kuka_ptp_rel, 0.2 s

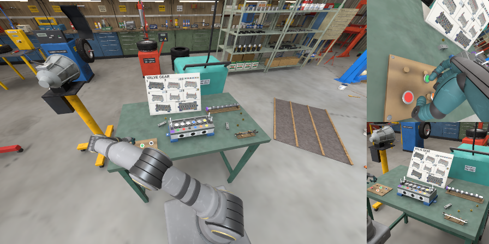R joints -59 49 -14 67 -29 69 102, 473 336 61, 0 -1 -100, 75 -66 0, 22, tips 14 15 90, 14 63 92, 5 37 62. Torso joints 536. Base. Camera 19 140 652, 70 -18 -70, -24 -97 0

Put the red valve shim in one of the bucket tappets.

PTP_REL {A1 -0.06, A2 0.82, A3 -0.01, A4 -1.21, A5 0.19, A6 1.04, A7 0.21}
GRIP(22.2)
